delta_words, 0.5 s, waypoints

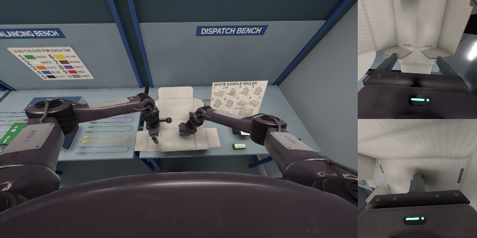R 18 777 361, -42 91 -1, 91 42 4, 0. L -137 689 326, 0 100 0, 1 0 -100, 108. Base. Camera 793, 0 85 53, 100 0 0

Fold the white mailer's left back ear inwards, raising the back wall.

R right 1 down 9 tipaway 0 L left 2 down 25 away 8 tipaway 2 close 40 B500500500
